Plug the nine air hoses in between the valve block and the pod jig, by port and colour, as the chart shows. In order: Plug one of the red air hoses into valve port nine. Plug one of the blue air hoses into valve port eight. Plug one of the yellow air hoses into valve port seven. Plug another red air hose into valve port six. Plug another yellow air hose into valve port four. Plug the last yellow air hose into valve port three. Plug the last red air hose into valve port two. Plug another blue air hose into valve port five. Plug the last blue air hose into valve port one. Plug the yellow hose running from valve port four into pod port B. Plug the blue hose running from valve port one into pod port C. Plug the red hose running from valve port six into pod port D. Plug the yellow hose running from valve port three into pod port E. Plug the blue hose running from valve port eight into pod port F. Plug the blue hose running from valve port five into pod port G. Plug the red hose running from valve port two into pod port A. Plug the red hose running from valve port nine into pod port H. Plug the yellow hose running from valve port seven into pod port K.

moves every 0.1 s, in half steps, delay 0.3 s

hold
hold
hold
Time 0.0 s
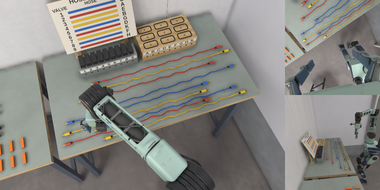C563 R463734332500600501600500500138e527662270

hold
hold
Re506500506
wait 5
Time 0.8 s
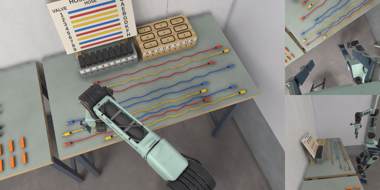C563 R464734332500600501600500500138e527662271

hold
B505499504
B515496511
B528493521
B541491529
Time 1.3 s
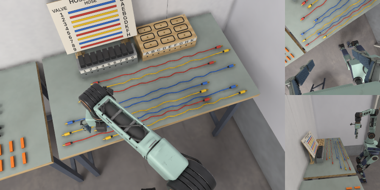C563 R463734332500600501600500500138e527662271

B551490536
B557489541
B561488545
B561487545
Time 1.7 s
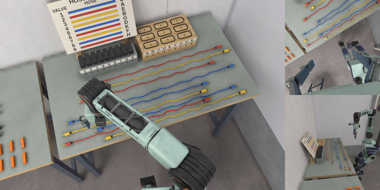C563 R462734338500600501600500506138e529662282

B561488545
B555489541
B549490537
B539492529
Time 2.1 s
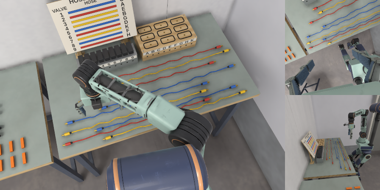C563 R455734357500600501598500520138e529662313

B528494520
B515496511
hold
hold
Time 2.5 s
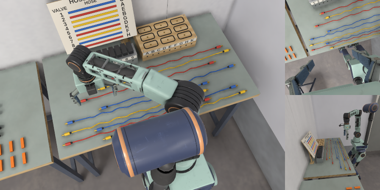C563 R449734368500600501596500530138e527662328

hold
hold
hold
hold
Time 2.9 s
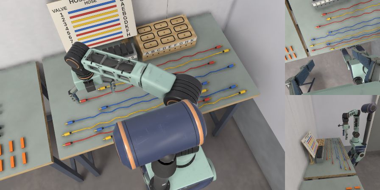C563 R447734369500600501595500531138e527662332

R492506523500492500460
R484516547502482501460
R473536573504468501460
R469552584505454504460
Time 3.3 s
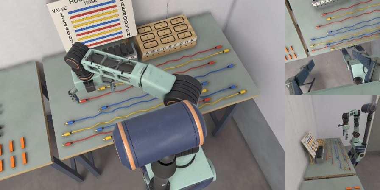C563 R447734369500600501595500531138e527662332

R468564586504448506460
R470570587506446506460
R469576584506446506460
R468578580506448506460
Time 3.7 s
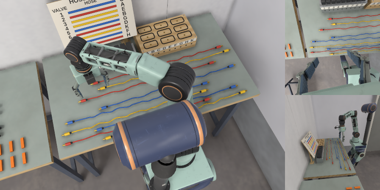C563 R442741383498600503585500552104e523665346

R471582579506446508466e489542581
R472582575506446508500e493548582
R473582573504446508500
R473584571503448510500
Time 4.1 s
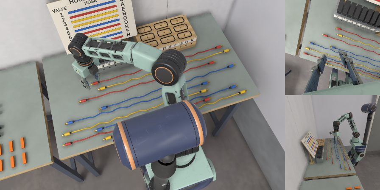C563 R436757401494600504558500581046e519672363

R473588571503448510500
R476590570503446510500
R475592566501446509500
R479592561501448509500
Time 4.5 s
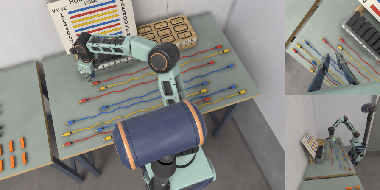C563 R430775417488599502522501598026e516684381

R482584547500458506500
R487566531501472504500
R492542516503486503500
R499524508
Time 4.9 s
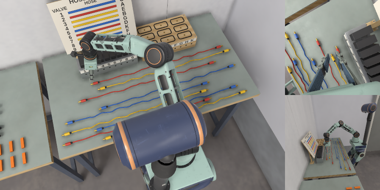C563 R424797433482598495478501598026e512707399

R499510502
hold
R500500500
hold
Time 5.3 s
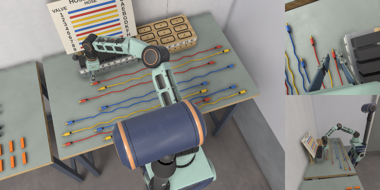C563 R423805436481598494469500595026e510712401

hold
hold
R506518502
R511536504e508522513
R511548506e507528515
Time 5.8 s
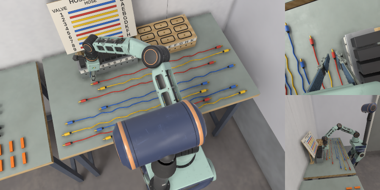C563 R423806436481598494469499595026e510712401

R509546505499498502500e504522512
R506536502
R503526503500500500500
R502516501
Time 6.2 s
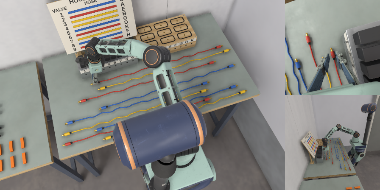C563 R425814437481598494469500595026e512715403

R500508500
R500502500
hold
hold
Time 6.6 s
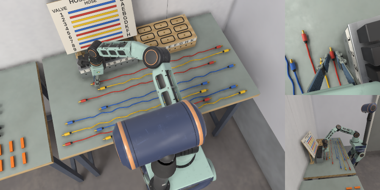C563 R426819437481598494468500595026e511718404

R500502500
R500504500
R500506500
R500506500
R500500500
hold
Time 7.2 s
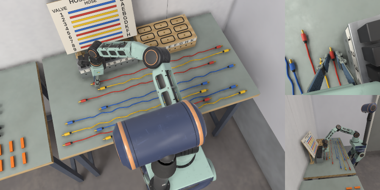C563 R426819437481598494468500595026e511718404

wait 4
R500502500500500500474
hold
hold
hold
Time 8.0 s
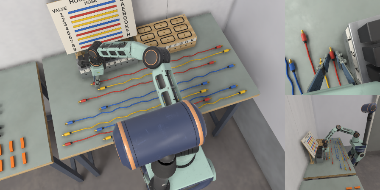C563 R426819437481598494468500595026e511718404

hold
hold
hold
R494478498500506500500
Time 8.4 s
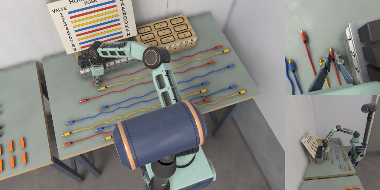C563 R426820437481598494468500595015e511719404

R491450495500514500500
R492416493500530500500
R498398493498546499500
R516390495499554497500
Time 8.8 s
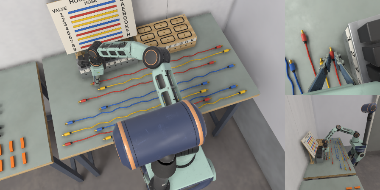C563 R425818437481598494470500595015e511718404

R539396497499556497500
R567414502500554500500e550420452
R588436507498554499500e561430453
R604464512498556499500e559438453
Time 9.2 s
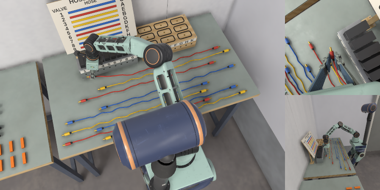C563 R426798436480598500500500600015e513702396

R611488515499556497500
R614512520499556497500
R609528523498554499500
R603542527498554499500
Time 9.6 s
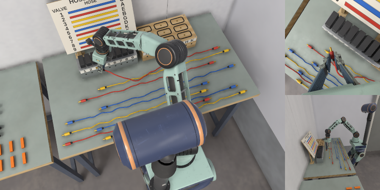C563 R443783437481598508541500591015e525686385

R598554529499554497500
R584568533501554498500
R570576537501552498500
R547572535501538498500
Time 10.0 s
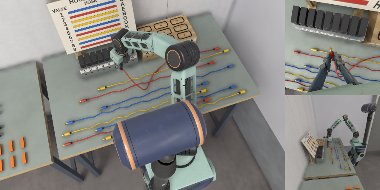C563 R467789442486598514574501567015e532679378

R526564530501524498500e488532536
R510548520503512499500
R502530513
R499514508
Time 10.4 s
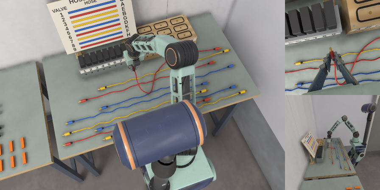C563 R482804449492598518593501536015e531683382

R499506504
R499502502
hold
hold
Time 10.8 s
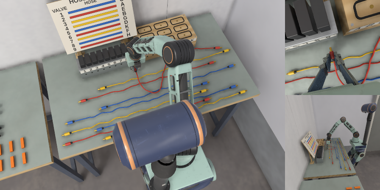C563 R483811453494598519595500531015e529687386

hold
hold
R500498513
R500498525
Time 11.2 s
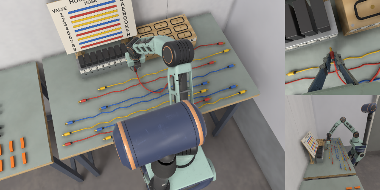C563 R483812453494598519595500531015e529687387

R498498529498500499500
R496500524
R495500521
R494500517
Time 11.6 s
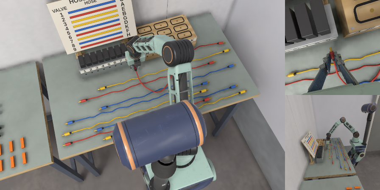C563 R483811456494598519595500531015e529688388

R494500517
R495498515
R496500511
hold
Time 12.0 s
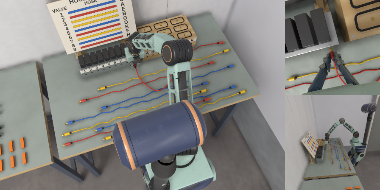C563 R482811461494598518595500531015e529692391

hold
R495500515
R492500523
R491500526
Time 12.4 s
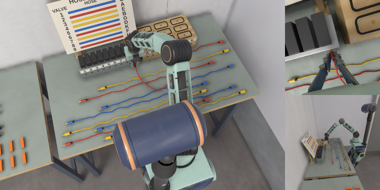C563 R482811462494598518595500531015e529693392

R490500528
hold
hold
R498500506
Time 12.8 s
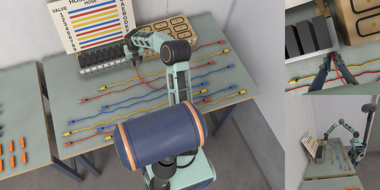C563 R481811464495599516595500531015e528694393

R502500494
R503500492
R503498492
hold
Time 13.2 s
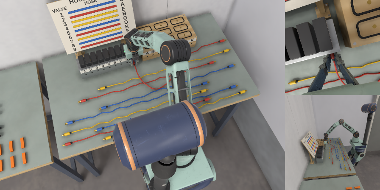C563 R481812465494598518595500531015e528695393

hold
R499498496500500500511
R498498499
hold
R500496500
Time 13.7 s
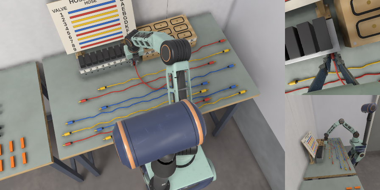C563 R481812465494598519595500531015e528694393

R503480499
R500460494500496500500
R490448480500484500500
R477446462500470500500
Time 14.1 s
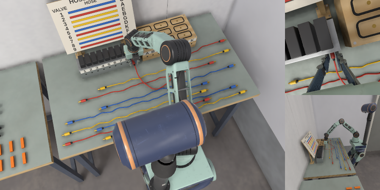C563 R481811464494598519595500531026e528693392

R461454440498456499500e522472474
R451466422498446499500
R445478415499440502500
R445486413499440502500
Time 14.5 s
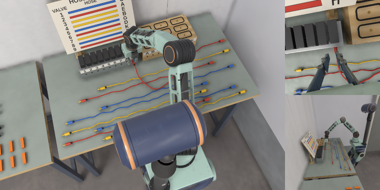C563 R478800458491598518589500546026e530688387

R445492413498442499500
R444496411498442499500
R444500411497442501500
R444502411497440501500
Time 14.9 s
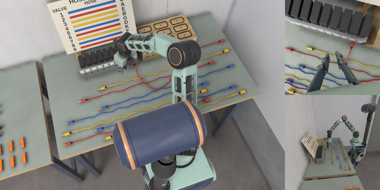C563 R466795440484598513561500579026e534683382

R444508411497440501500e495510513
R446512412500442500500e490516518
R447518414500442500500e483520519
R447524414497444501500
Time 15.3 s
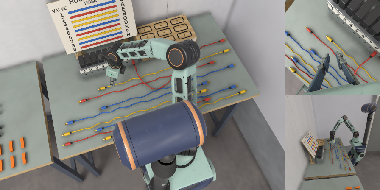C563 R453795420481598504520500598026e533682381

R458528433497456501500
R468530451499468502500
R481526470499482502500
R492520487500494500500
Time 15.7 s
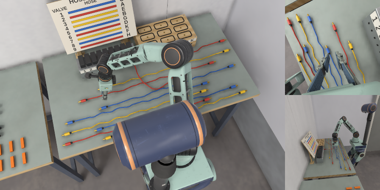C563 R442800402481598496478500598026e529686385

R499510496
hold
hold
hold
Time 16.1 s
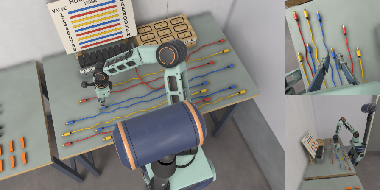C563 R438805396482598494467500594026e524689388

R505522504
R510544508
R510552508
R506548506
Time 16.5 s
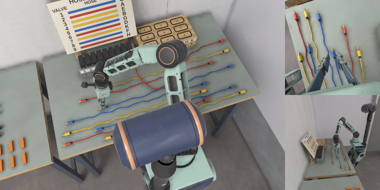C563 R439805396481598494467500594026e524689388

R503532503
R502520501
R499508502
R498502506
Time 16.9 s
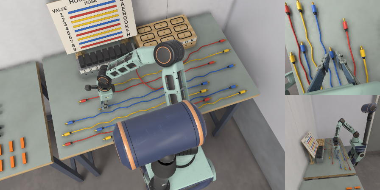C563 R440816398481598493467500594026e522694391

R498506506
R501512503
R500512500
R501508498
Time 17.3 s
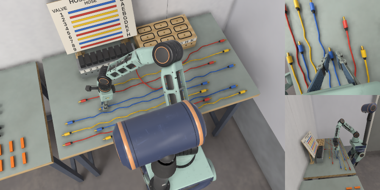C563 R440818399481598494467500594026e521694392

hold
hold
hold
R500502500500500500474
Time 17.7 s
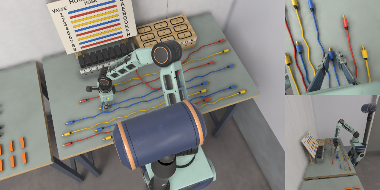C563 R440820399481598494467500594026e520695393

hold
hold
hold
hold
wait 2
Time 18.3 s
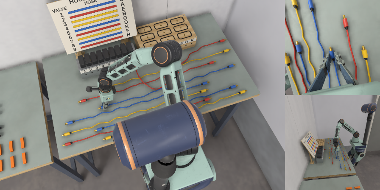C563 R440820399481598494467500594015e520695392

hold
R496478499498506499500
R494452500500514500500
R498422506500532500500
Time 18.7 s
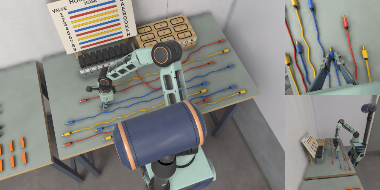C563 R440820399481598494467500594015e520695393

R504404512500546500500e525440447
R514402526498552499500
R527412539498554499500
R542430555498554499500
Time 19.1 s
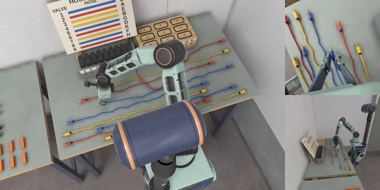C563 R440807399480598497484500599015e522689387

R555446568501556498500
R562470577501556498500
R565490582500554500500
R566508584500554500500
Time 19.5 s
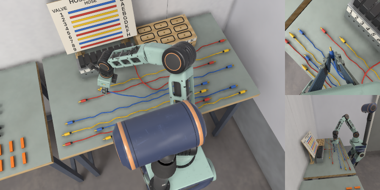C563 R447790409480598505525500597015e529678375

R562522583501554498500
R557536581501554498500
R551546579501556498500e491524533
R546558575503556499500
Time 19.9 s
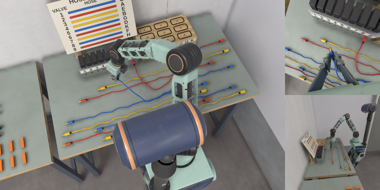C563 R461788427484598512562501578015e532675372

R536566574503552499500
R522564560503540499500
R510554546503524499500
R503540528503512499500
